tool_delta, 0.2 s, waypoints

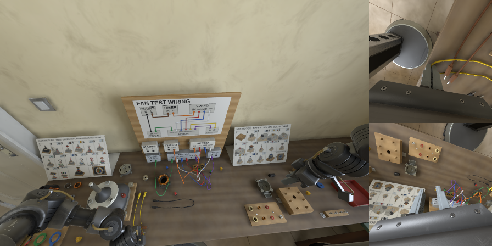R 427 511 224, -12 98 16, -84 -1 -55, 28. L -215 848 52, 7 100 2, -25 0 97, 2. Base. Camera 864, 0 67 75, 100 0 0

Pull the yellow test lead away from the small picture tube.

R500500500499499501500 L493499501501521499498 B500500500
